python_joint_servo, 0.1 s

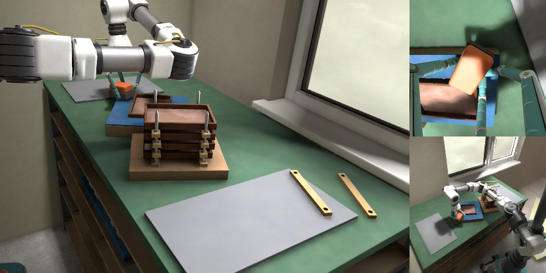R joints 86 75 -59 105 -95 115 -116, 470 -417 859, -10 -13 -99, 80 -60 0, 34, tips 0 -44 198, 7 12 194, -2 12 193. Torso joints 192. Base. Camera -738 -484 1290, 88 -17 -44, -15 -99 8
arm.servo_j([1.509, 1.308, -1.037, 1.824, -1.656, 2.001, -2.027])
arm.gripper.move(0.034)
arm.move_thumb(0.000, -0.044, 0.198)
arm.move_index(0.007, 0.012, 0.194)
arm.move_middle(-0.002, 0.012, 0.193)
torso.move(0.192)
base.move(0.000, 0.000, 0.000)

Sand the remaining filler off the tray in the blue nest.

arm.servo_j([1.491, 1.338, -1.030, 1.889, -1.636, 1.993, -1.985])
arm.gripper.move(0.020)
arm.move_thumb(-0.001, -0.007, 0.190)
arm.move_index(-0.005, -0.009, 0.186)
arm.move_middle(0.003, -0.011, 0.186)
base.move(0.000, 0.000, 0.001)
